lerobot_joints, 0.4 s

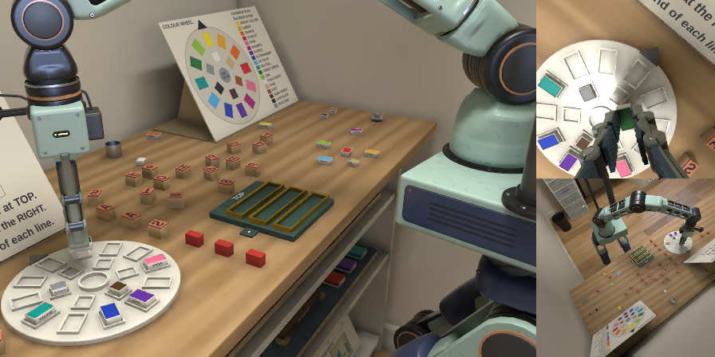R joints -42 52 22 67 -19 65 0, 397 506 74, 0 0 -100, 90 -44 0, 18. Torso joints 302. Base. Camera -229 817 435, 61 -69 -40, -75 -66 0
{"j1.pos": -42.1, "j2.pos": 52.0, "j3.pos": 22.2, "j4.pos": 66.7, "j5.pos": -19.0, "j6.pos": 64.9, "j7.pos": 0.5, "grip.pos": 13, "t1.pos": 302.4, "forward.pos": 0.0, "left.pos": 0.0, "turn_left.pos": 0.0}

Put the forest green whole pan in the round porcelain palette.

{"j1.pos": -50.9, "j2.pos": 65.4, "j3.pos": 22.4, "j4.pos": 42.9, "j5.pos": -20.9, "j6.pos": 74.0, "j7.pos": -4.1, "grip.pos": 9, "t1.pos": 302.5, "forward.pos": -0.1, "left.pos": -0.2, "turn_left.pos": 0.0}
